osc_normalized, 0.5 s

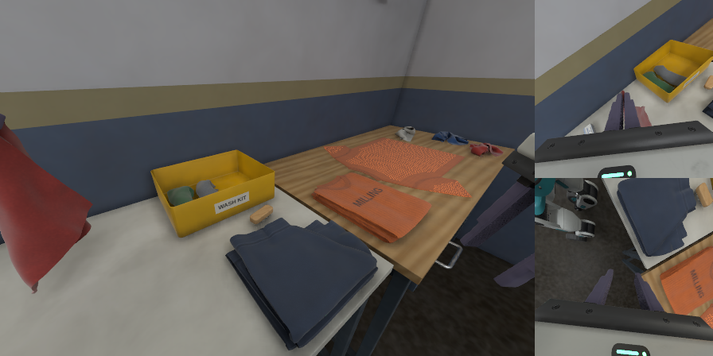R 359 -323 222, 15 10 -98, 99 -1 15, 50. L 465 421 397, 76 21 -61, 11 -97 -20, 5. Base. Head 0 29. Camera 161 0 460, 88 0 -48, 0 -100 0

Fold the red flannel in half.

[0.000, 0.000, 0.000, 0.000, 0.000, 0.000, 0.22, 0.000, 0.000, 0.000, 0.000, 0.000, 0.000, 0.91, 0.000, 0.000, 0.000, 0.000, 0.000]
